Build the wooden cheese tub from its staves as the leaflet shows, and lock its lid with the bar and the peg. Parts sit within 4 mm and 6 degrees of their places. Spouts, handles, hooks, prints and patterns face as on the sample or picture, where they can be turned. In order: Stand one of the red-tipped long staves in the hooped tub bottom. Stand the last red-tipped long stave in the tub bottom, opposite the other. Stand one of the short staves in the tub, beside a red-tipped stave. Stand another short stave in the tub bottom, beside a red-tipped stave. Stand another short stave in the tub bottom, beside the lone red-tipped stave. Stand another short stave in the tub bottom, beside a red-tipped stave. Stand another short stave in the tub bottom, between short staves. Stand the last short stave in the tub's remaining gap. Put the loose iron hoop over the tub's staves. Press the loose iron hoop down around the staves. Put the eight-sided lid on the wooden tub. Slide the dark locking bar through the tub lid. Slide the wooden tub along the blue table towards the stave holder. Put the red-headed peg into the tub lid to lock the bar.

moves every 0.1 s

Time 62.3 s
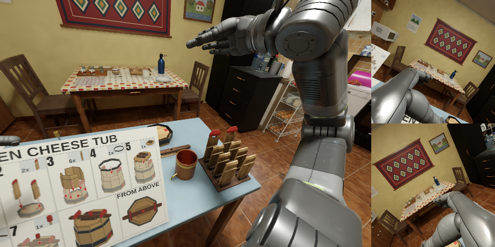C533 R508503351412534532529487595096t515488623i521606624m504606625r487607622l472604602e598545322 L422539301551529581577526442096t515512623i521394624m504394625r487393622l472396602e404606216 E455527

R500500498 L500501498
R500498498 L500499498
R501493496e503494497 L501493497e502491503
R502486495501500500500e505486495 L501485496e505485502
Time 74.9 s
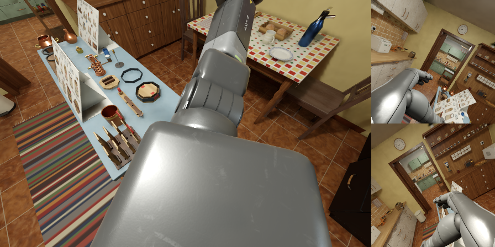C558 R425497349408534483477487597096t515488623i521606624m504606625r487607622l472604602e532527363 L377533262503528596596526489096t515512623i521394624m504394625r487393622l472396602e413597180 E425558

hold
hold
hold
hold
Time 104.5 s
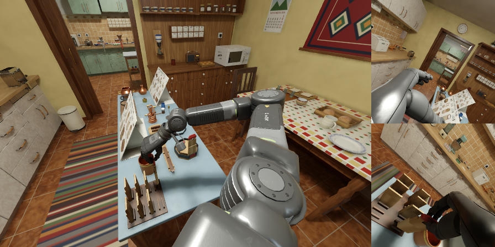C537 R464619345490599511407494465003t515537625i524555626m506555625r490540561l479540555e567557349 L395540299536528589586526457096t515512623i521394624m504394625r487393622l472396602e401604210 E445537

R511492534500518500500
R511496534500519500500
R511497532501519500500r499501498l500501498
R510498532501519500500
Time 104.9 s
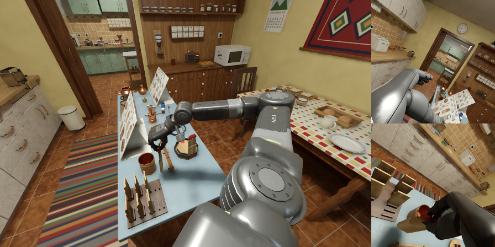C537 R469617361493599513400494492003t515537625i524555626m506555625r490540558l479540553e572557346 L395540299536528589586526457096t515512623i521394624m504394625r487393622l472396602e401604209 E445537

R510498532500519500500
R510498533500519500500r500502499l500501499
R511498532501519500500
R511498532501519500500
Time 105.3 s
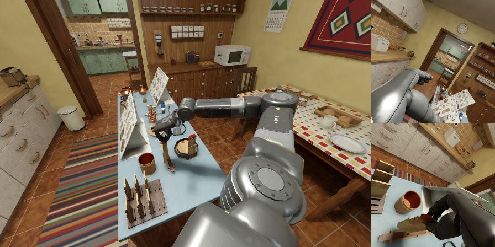C537 R474616375497599514402494519003t515537625i524555626m506555625r490542556l478541551e573557345 L395540299536528589586526457096t515512623i521394624m504394625r487393622l472396602e401604209 E445537

R510498532500519500500
R510497532500519500500
R510497532501519499500
R510497532501519499500
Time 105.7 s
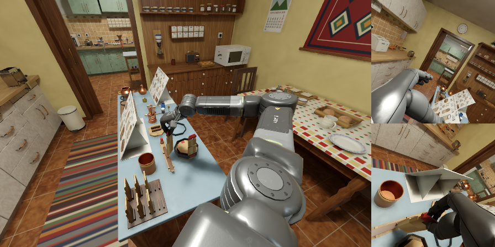C537 R478616387500599514410494542003t515537625i524555626m506555625r490542556l478541551e572557346 L395540299536528589586526457096t515512623i521394624m504394625r487393622l472396602e401604209 E445537

R510498532501519500500
R510498532500519500500
R510498532500519500500
R511498532501519500500
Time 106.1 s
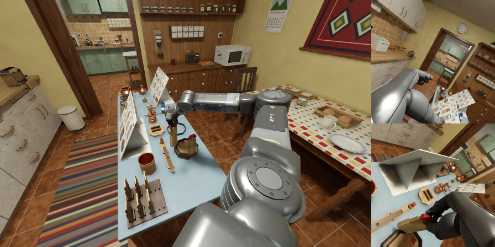C537 R482616403505599513427495568003t515537625i524555626m506555625r490542556l478541551e569557348 L395540299536528589586526457096t515512623i521394624m504394625r487393622l472396602e401604209 E445537

R511499533501518500500e487496507 Le500499501
R511499534501518500500
R510499533501515500500t503514495r500501499
R509505526500509499500
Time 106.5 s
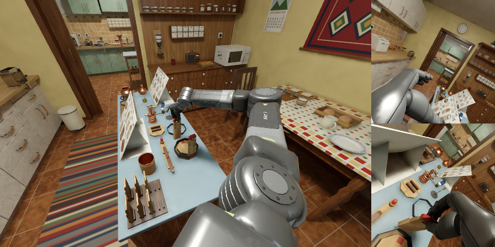C537 R487616417508599512446494584003t515537625i524555626m506555625r490542556l478541551e563555351 L395540299536528589586526457096t515512623i521394624m504394625r487393622l472396602e401604209 E445537

R506504517
hold
R501498500
hold
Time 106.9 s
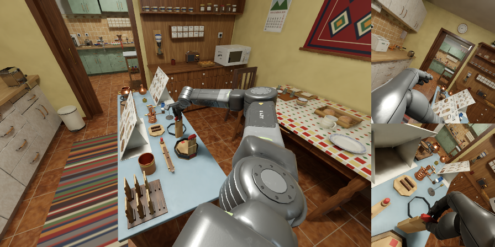C537 R488618422509599511448495585003t516537624i524555626m506555625r490543556l478541551e561555352 L395540299536528589586526457096t515512623i521394624m504394625r487393622l472396602e401604209 E445537

hold
hold
hold
R504499494500501500500
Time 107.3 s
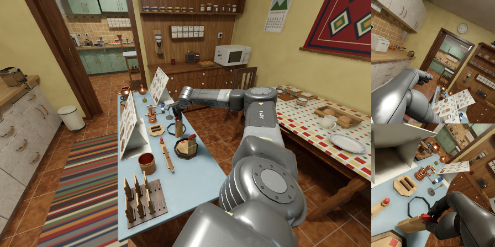C537 R488618422509599512448495585003t516537624i524555626m506555625r490543556l478541551e561555352 L394540299536528589586526457096t515512623i521394624m504394625r487393622l472396602e401604209 E445537

R508500489500502501500
R510500487499502501500
R509501487499502500500
R505502491
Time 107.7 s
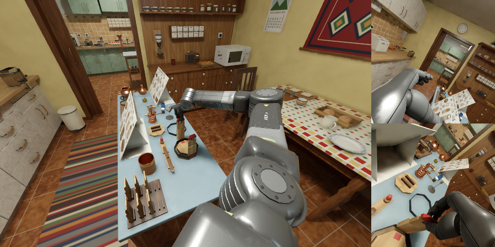C537 R492619418509599510450495587003t516537624i524555626m506555625r490543556l478541551e565556350 L395540299536528589586526457096t515512623i521394624m504394625r487393622l472396602e401604209 E445537

R502504496
R500506499
R500508499
R500510499
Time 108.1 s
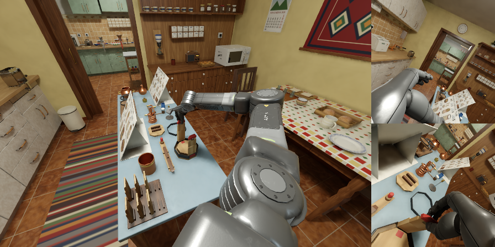C537 R492622417509599510451496587003t516537624i524555626m506555625r490543556l478541551e565556350 L394540299536528589586526457096t515512623i521394624m504394625r487393622l472396602e401604209 E445537

R500512499
R500513499
R500512498
R499506498
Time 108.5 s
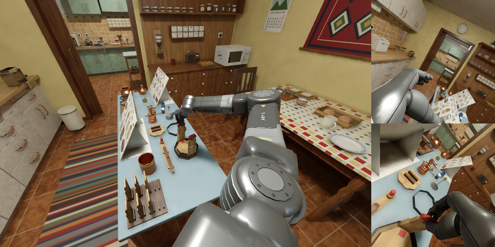C537 R492627417509599510451496587003t516537624i524555626m506555625r490543556l478541551e564557350 L395540299536528589586526457096t515512623i521394624m504394625r487393622l472396602e401604209 E445537

R500501499
hold
hold
hold
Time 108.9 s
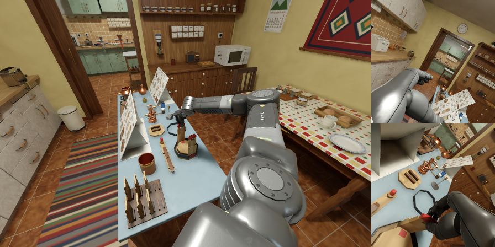C537 R492628417509599510451495587003t516537624i524555626m506555625r490543556l478541551e564557351 L395540299536528589586526457096t515512623i521394624m504394625r487393622l472396602e401604209 E445537

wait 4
Rt501507498i499496499m500497499
Rt500499500i500499500m500499500
Ri500501500m500501500
Rt500499500i500502500m500502500
Rt500499500i500503500m500503500
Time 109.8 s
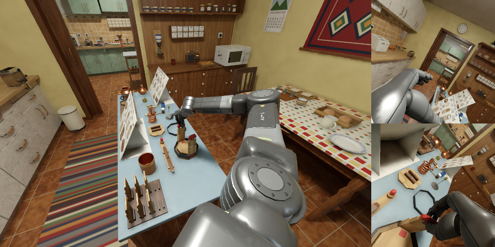C537 R492628418509599510451495587007t516535625i524556626m507557626r490543556l478541551e564557351 L394540299536528589586526457096t515512623i521394624m504394625r487393622l472396602e401604209 E445537

Rt500498500i500503500m500503500
Rt500494500i500508500m500507500r500498504l500499503
Rt500495500i499506500
Rr500498507l501498506
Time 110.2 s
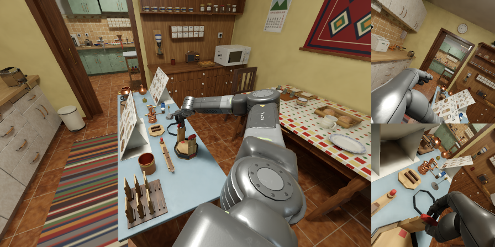C537 R492628418509599510451495587018t515530625i524563626m507563626r490541558l478541553e564557351 L395540299536528589586526457096t515512623i521394624m504394625r487393622l472396602e401604209 E445537

Rr500499505l500499504
Rr500500504
Rr500500502l500500502
Rr500500502
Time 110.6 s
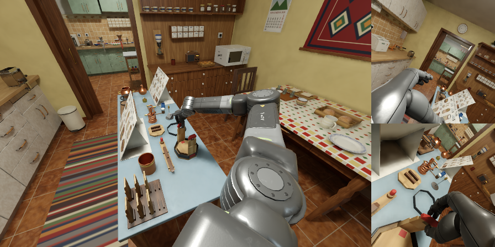C537 R492628418509599510451495587020t515529625i523564626m507565626r490541564l478539557e564557351 L395540299536528589586526457096t515512623i521394624m504394625r487393622l472396602e401604209 E445537

Rr500500502l501500502
R501492498
R501481498r500500501
R496476489500499500500l500500501
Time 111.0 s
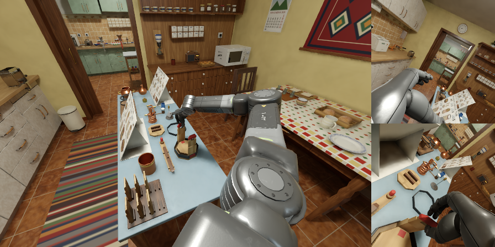C537 R493625417509599510451495587020t515529625i523564626m507565626r490541566l479539559e565557350 L395540299536528589586526457096t515512623i521394624m504394625r487393622l472396602e401604209 E445537

R487479472500496501500
R481486458500491501500
R479495452499485501500
R479501451498482501500
